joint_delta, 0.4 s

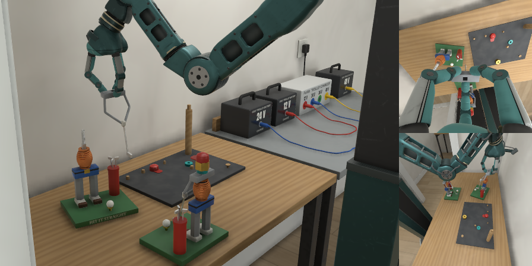R joints -15 40 98 21 -105 160, 548 164 287, -6 -2 -100, -67 -74 5, 25, tips 0 -18 151, 16 9 150, -22 12 153. Torso joints 753. Camera -384 936 606, 60 -72 -34, -77 -64 2

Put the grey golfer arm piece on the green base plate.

R399525429422566581485t500504498i495497498m513493494
